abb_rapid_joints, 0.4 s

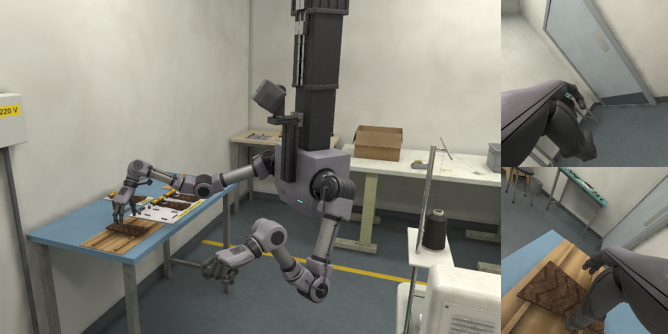R joints 61 25 53 44 -93 -50, 670 -434 71, 0 0 -100, 75 66 0, 88, tips 15 -5 124, 25 98 126, 5 98 125, -11 40 66, -27 37 59. L joints 18 11 131 7 -83 7, 549 302 132, 47 0 -88, -88 0 -47, 23, tips 15 -20 108, 23 -72 109, 5 -44 74, -11 -40 66, -27 -37 60. Torso joints 318. Base. Camera 917 1220 773, -45 -85 -28, -89 46 1
T_ROB_R: MoveAbsJ [60.6,25.3,53.3,44.2,-93.2,-49.9], vmax, fine, tool0;
T_ROB_R: g_MoveTo 88.2;
T_ROB_R: Set_thumb [14.7,-5.1,124.4];
T_ROB_R: Set_index [25.2,98.0,125.6];
T_ROB_R: Set_middle [5.0,98.2,125.5];
T_ROB_R: Set_ring [-11.3,39.9,65.5];
T_ROB_R: Set_little [-27.0,37.5,59.2];
T_ROB_L: MoveAbsJ [18.2,10.8,130.5,7.4,-83.2,7.1], vmax, fine, tool0;
T_ROB_L: g_MoveTo 23.0;
T_ROB_L: Set_thumb [15.2,-20.0,108.1];
T_ROB_L: Set_index [23.2,-72.1,109.4];
T_ROB_L: Set_middle [5.0,-43.8,74.0];
T_ROB_L: Set_ring [-11.3,-39.8,66.1];
T_ROB_L: Set_little [-27.0,-37.4,59.7];
Set_torso [318.0];
Set_base [0.0,0.0,0.0];

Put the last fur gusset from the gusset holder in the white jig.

T_ROB_R: MoveAbsJ [59.5,25.4,53.3,44.5,-92.3,-50.4], vmax, fine, tool0;
T_ROB_R: g_MoveTo 88.0;
T_ROB_R: Set_thumb [14.8,-5.1,124.4];
T_ROB_R: Set_index [25.1,97.1,125.7];
T_ROB_R: Set_middle [5.0,98.7,125.5];
T_ROB_R: Set_ring [-11.5,39.9,65.6];
T_ROB_R: Set_little [-27.0,37.6,58.5];
T_ROB_L: MoveAbsJ [18.1,10.9,130.6,7.4,-83.2,7.2], vmax, fine, tool0;
T_ROB_L: g_MoveTo 23.2;
T_ROB_L: Set_thumb [14.9,-20.1,108.4];
T_ROB_L: Set_middle [5.0,-43.8,74.1];
T_ROB_L: Set_ring [-11.6,-39.8,65.5];
T_ROB_L: Set_little [-27.2,-37.3,59.7];
Set_base [0.2,0.2,0.0];
